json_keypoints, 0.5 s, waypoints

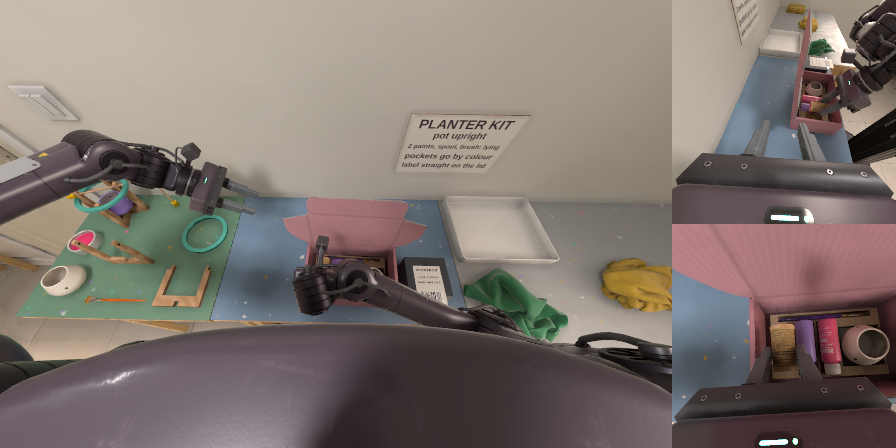R 335 41 92, 48 -1 -87, -4 -100 -1, 35. L 462 213 239, 3 -82 -57, -100 -3 -1, 40. Base. Head 0 58. Camera 123 4 685, 53 0 -85, 0 -100 0
{"right": {"points": [276.6, 42.5, 196.6, 336.0, 68.3, 91.9, 333.6, 13.6, 91.3]}, "left": {"points": [459.3, 311.3, 307.7, 432.4, 212.3, 238.8, 492.1, 213.9, 239.1]}, "base": [0.0, 0.0, 0.000], "head": [0.001, 1.014]}

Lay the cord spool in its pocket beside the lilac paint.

{"right": {"points": [277.2, 48.7, 195.2, 336.5, 70.3, 90.1, 333.3, 19.8, 90.0]}, "left": {"points": [459.0, 309.9, 308.2, 432.2, 210.9, 239.1, 491.9, 212.5, 239.4]}}
